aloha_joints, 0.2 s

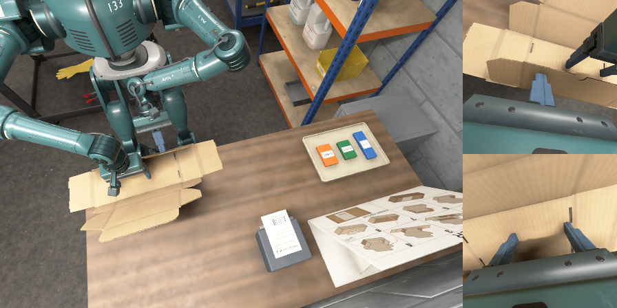R joints 94 15 -111 83 -84 70 -117, 490 -43 865, 1 0 -100, 4 -100 0, 87. L joints 94 23 -117 128 37 -86 119, 419 70 898, 67 3 -74, 5 -100 1, 0. Torso joints 380. Base. Camera 849 170 1623, -43 15 -89, 28 96 2
[1.643, 0.404, -2.037, 2.238, 0.654, -1.501, 2.081, 0.00, 1.640, 0.268, -1.940, 1.441, -1.457, 1.230, -2.037, 0.79, 0.380, 0.000, 0.000, 0.000]

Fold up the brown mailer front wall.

[1.615, 0.381, -2.078, 2.206, 0.547, -1.531, 2.114, 0.00, 1.618, 0.264, -1.953, 1.428, -1.467, 1.214, -2.052, 0.79, 0.379, 0.000, 0.000, 0.000]
